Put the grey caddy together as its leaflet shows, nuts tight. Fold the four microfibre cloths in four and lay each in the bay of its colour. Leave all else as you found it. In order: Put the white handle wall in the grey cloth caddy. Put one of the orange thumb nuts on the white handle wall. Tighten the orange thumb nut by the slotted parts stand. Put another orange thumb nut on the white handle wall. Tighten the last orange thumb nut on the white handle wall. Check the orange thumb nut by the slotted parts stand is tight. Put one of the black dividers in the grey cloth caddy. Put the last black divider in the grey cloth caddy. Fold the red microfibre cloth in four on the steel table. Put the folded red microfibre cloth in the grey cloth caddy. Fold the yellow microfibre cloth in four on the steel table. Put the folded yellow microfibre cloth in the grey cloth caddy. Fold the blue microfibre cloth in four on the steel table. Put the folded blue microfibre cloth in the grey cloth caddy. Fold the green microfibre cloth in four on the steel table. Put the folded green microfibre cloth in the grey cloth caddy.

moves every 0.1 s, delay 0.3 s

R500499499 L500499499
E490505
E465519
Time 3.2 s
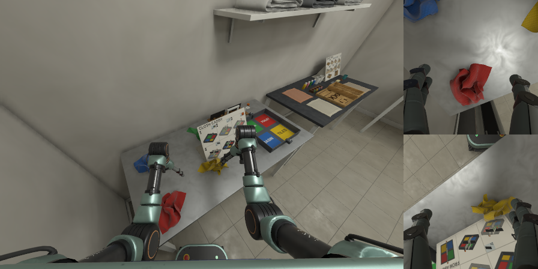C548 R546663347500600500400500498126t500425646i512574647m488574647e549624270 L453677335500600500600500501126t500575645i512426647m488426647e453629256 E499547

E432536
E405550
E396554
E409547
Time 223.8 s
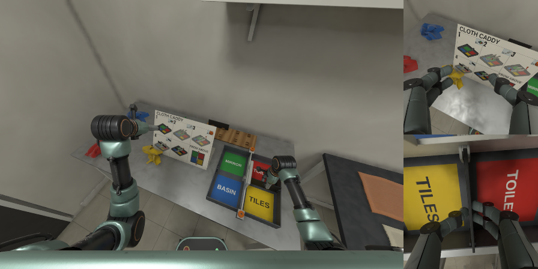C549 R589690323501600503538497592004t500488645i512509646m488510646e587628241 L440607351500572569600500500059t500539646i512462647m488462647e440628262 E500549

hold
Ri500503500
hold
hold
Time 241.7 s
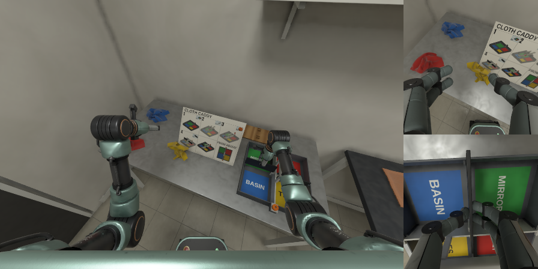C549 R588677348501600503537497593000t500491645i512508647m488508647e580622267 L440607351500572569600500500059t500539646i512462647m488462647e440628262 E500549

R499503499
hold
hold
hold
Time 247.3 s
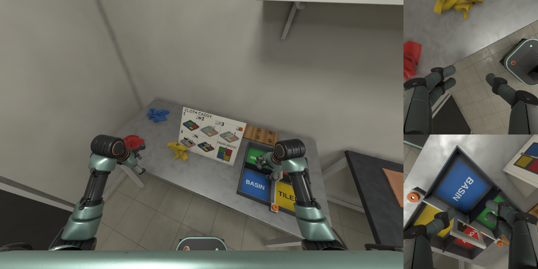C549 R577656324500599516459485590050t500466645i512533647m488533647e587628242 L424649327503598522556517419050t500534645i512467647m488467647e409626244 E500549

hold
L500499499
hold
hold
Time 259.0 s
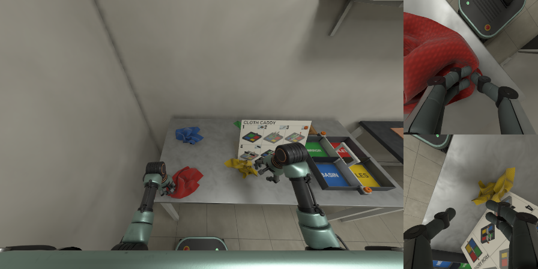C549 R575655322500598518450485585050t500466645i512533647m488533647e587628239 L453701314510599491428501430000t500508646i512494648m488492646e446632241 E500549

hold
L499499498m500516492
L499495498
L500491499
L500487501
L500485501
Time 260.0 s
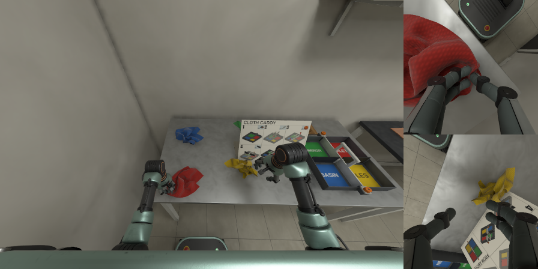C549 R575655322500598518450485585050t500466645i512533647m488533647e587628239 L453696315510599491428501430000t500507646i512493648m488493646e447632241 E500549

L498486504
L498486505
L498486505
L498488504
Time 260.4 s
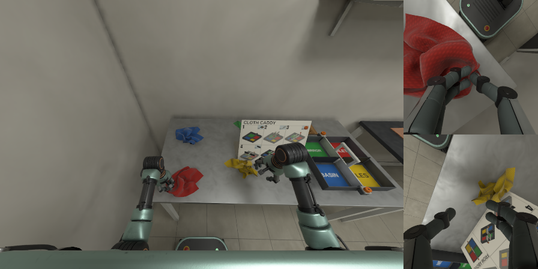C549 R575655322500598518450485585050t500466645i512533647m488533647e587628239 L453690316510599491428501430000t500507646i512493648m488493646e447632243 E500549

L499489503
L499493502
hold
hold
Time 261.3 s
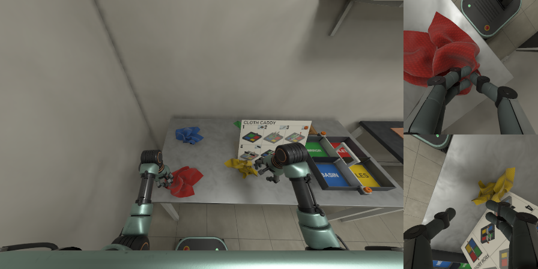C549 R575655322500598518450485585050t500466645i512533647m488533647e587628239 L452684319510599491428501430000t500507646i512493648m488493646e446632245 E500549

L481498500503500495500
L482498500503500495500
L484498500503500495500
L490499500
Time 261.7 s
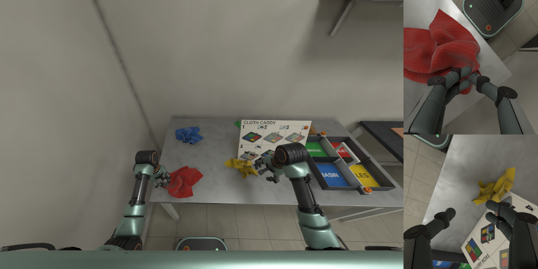C549 R575655322500598518450485585050t500466645i512533647m488533647e587628239 L447683319515599493428506430000t500507646i512493648m488493646e436632244 E500549

L496499500
hold
hold
hold
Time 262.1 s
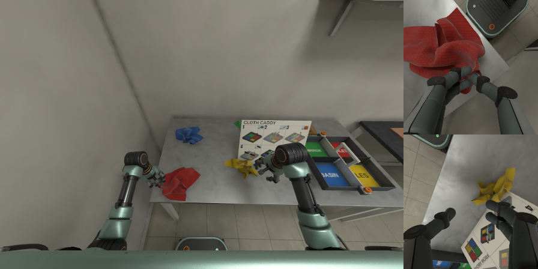C549 R575655322500598518450485585050t500466645i512533647m488533647e588628239 L442683320520598496429512431000t500507646i512493648m488493646e430632243 E500549

R500501499
R499504499e499505501 Le500505501
R500509499e499511501 Le499510502
R500513499e500515501 L500498499e498515503
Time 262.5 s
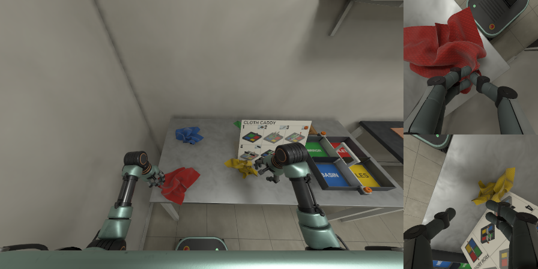C549 R575655322500598518450485585050t500466645i512533647m488533647e587628239 L441683320520598496429512431000t500507646i512493648m488493646e429632243 E500549

R500515499e500517501 Le497517503
R500517499e500519501 Le497518504
R500519499e500520501 L499499499e497519505
R500519499e500520501 Le497519506
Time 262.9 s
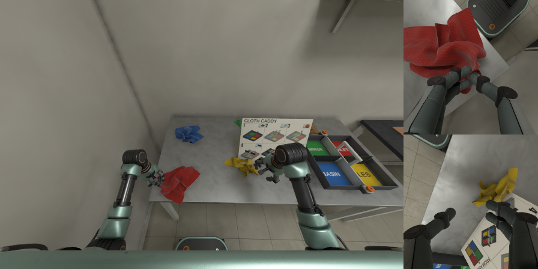C549 R575655322500598518450485585050t500466645i512533647m488533647e587628239 L442677320520598496429512431000t500507646i512493648m488493646e429632244 E500549

R500518499e500519501 Le498518506
R500515499e499517501 L500499499e498515505
R500512499e499513501 L500500499e499512504
R499508499e499509501 Le499508504
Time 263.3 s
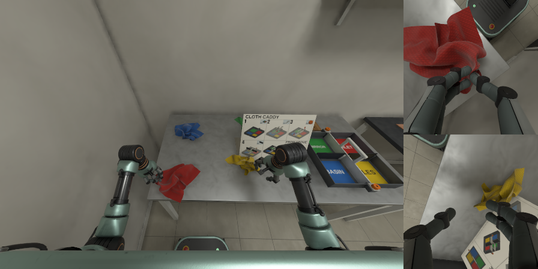C549 R575655322500598518450485585050t500466645i512533647m488533647e587628239 L441669320520598496429512431000t500507646i512493648m488493646e427631245 E500549

L500500499
hold
R500499499
hold
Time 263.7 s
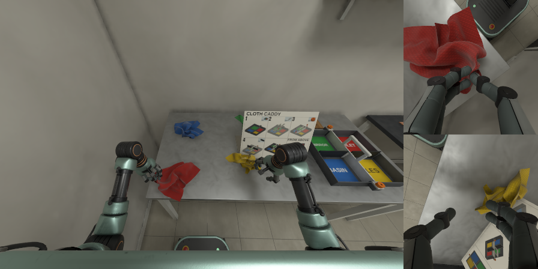C549 R575655322500598518450485585050t500466645i512533647m488533647e587628239 L441665320520598496429512431000t500507646i512493648m488493646e427631246 E500549

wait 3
L501499500 B499501500
L501499501 B498501500
L502499502 B497502500
L502499502 B496503500
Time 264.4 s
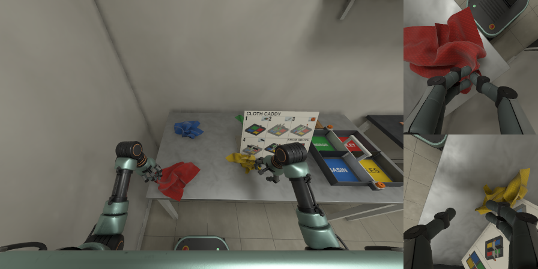C549 R575655322500598518450485585050t500466645i512533647m488533647e587628239 L442665320520598496429512431000t500507646i512493648m488493646e427631246 E500549

L503499503 B496504500
L503500504 B495504500
L504500505 B494505500
L505499506 B493506499
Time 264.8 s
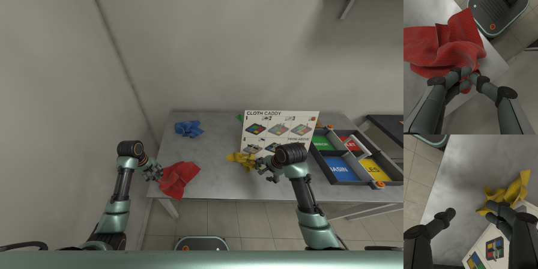C549 R575655322500598518450485585050t500466645i512533647m488533647e587628239 L443665321520598496429512431000t500507646i512493648m488493646e428631248 E500549

L505499506 B492506499
L506499507 B492506499
L506499508500499500500 B491507500
L507499508 B491508500
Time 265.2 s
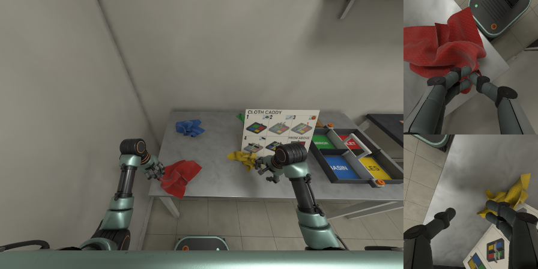C549 R575655322500598518450485585050t500466645i512533647m488533647e587628239 L445665324520598496429512431000t500507646i512493648m488493646e431631250 E500549

L507500510 B489508500
L507499509 B489508499
L508499509 B489509499
L509498511 B488510499
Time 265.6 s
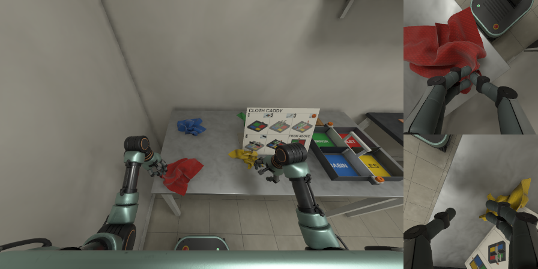C549 R575655322500598518450485585050t500466645i512533647m488533647e587628239 L447665328520598496430511430000t500507646i512493648m488493646e435630254 E500549

L509500512 B487510500
L508499512 B487510500
L509499511 B487510500
L510499512 B487511499
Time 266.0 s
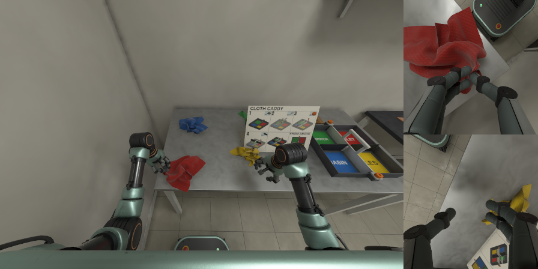C549 R575655322500598518450485585050t500466645i512533647m488533647e587628240 L450665332520598496430512430000t500507646i512493648m488493646e438629258 E500549

L510499512 B487511499
L510499513 B486511499
L510499513 B485511499
L509499512 B485511499
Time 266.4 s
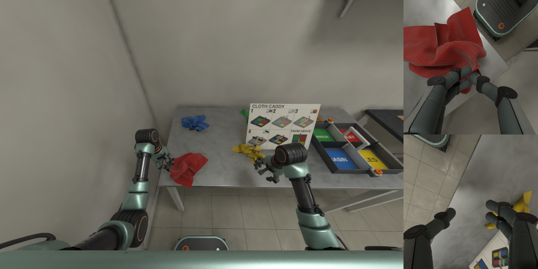C549 R575655322500598518450485585050t500466645i512533647m488533647e587628239 L455665338520598496430511430000t500507646i512493648m488493646e443627263 E500549

L510498512 B486512500
L510499513 B486512500
L510499514501499500500 B486512499
L509499513 B486511499
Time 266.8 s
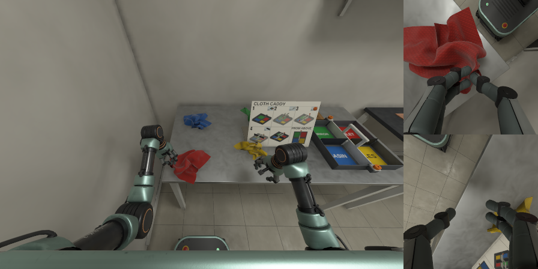C549 R575655322500598518450485585050t500466645i512533647m488533647e588628240 L459665343520598496429511430000t500507646i512493648m488493646e446625268 E500549

L510499513 B486511499
L510499512 B486511500
L510499512 B486511499
L509499512 B486511499
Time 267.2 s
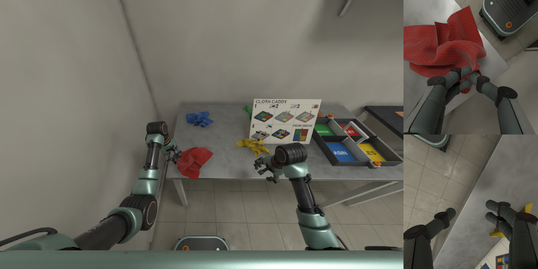C549 R575655322500598518450485585050t500466645i512533647m488533647e587628239 L463665349520598496430512429000t500507646i512493648m488493646e449622273 E500549

L508499512 B487510499
L509499511 B487510500
L508499511 B488509500
L509499511 B488510500
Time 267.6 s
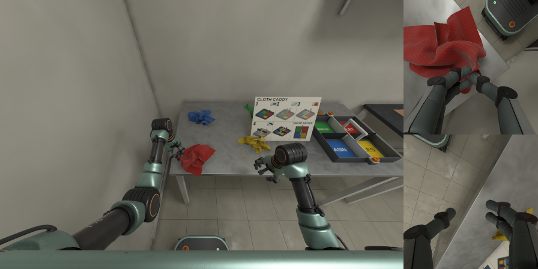C549 R575655322500598518450485585050t500466645i512533647m488533647e587628239 L467665355520598496430512430000t500507646i512493648m488493646e451618278 E500549

L508498510 B489509499
L507498510 B489509499
L506499509 B489508499
L506499508 B490508500
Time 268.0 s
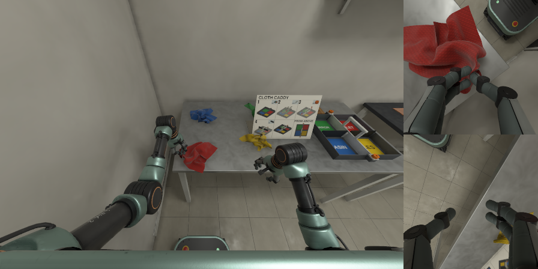C549 R575655322500598518450485585050t500466645i512533647m488533647e587628239 L470665359520598496430512429000t500507646i512493648m488493646e453615282 E500549

L506499507 B491507500
L505499507 B492506500
L505499506 B492506499
L505499506 B493506499
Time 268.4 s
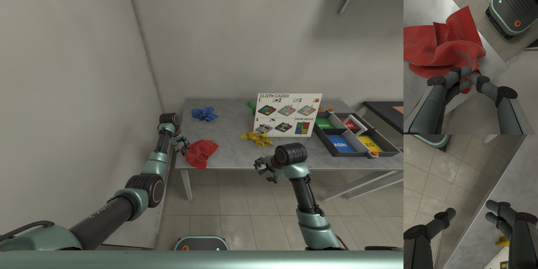C549 R575655322500598518450485585050t500466645i512533647m488533647e587628239 L474665363520598497430512429000t500507646i512493648m488493646e454611286 E500549

L504499505500499500500 B494505500
L503499504 B495504500
L503499503 B496503500
L503498502 B496503500
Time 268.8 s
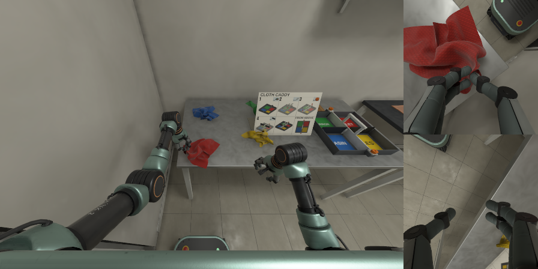C549 R575655322500598518450485585050t500466645i512533647m488533647e587628239 L476665366520598496430512429000t500507646i512493648m488493646e455608289 E500549

L502498502
B498502500
hold
L500500499
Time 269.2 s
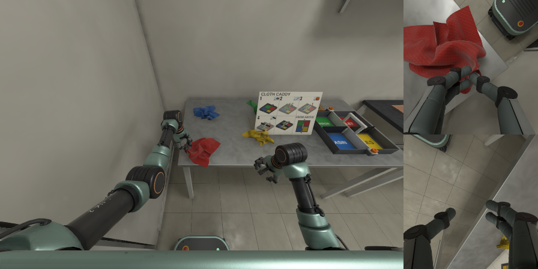C549 R575655322500598518450485585050t500466645i512533647m488533647e587628239 L477665367520598496431512429000t500507646i512493648m488493646e455606290 E500549

hold
hold
hold
hold
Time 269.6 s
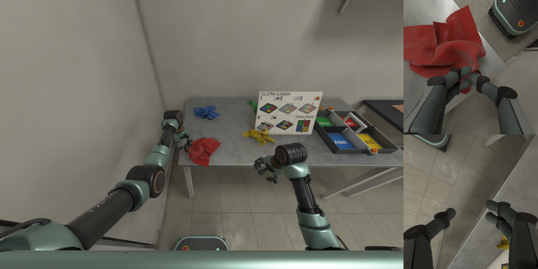C549 R575655322500598518450485585050t500466645i512533647m488533647e587628239 L477665368520598496431512429000t500507646i512493648m488493646e455606291 E500549

hold
L500488500501499499500
L501477501501498498500
L501467502501498497500
L501462502501497496500
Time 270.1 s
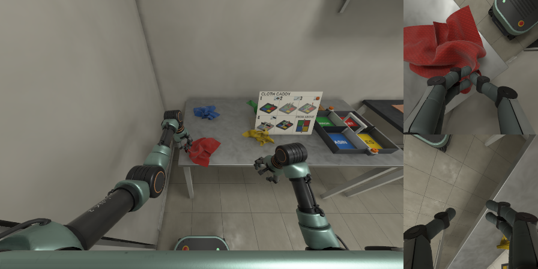C549 R575655322500598518450485585050t500466645i512533647m488533647e587628239 L477665368520598496431512429000t500507646i512493648m488493646e455606291 E500549

L502459502503496495500
L503458501504496494500
L504460500505496493500
L504459500507496491500
